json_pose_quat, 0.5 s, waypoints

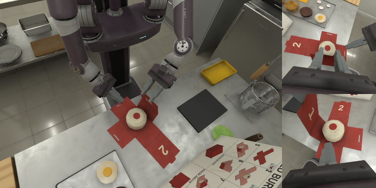R 419 -191 100, 56 44 -70, 62 -79 0, 0. L 497 -96 186, 17 -64 -75, -96 -27 1, 34. Base. Camera 744 -300 714, -43 29 -85, 47 88 6
{"right": {"position": [0.419, -0.191, 0.100], "rotation": [0.125, -0.873, -0.300, -0.364], "gripper": 0.000}, "left": {"position": [0.497, -0.096, 0.186], "rotation": [0.220, 0.747, -0.562, 0.279], "gripper": 0.034}, "base": [0.000, 0.000, 0.000]}

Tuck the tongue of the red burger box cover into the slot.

{"right": {"rotation": [0.125, -0.873, -0.301, -0.364]}, "left": {"position": [0.527, -0.198, 0.128], "rotation": [0.203, 0.753, -0.567, 0.264], "gripper": 0.032}}
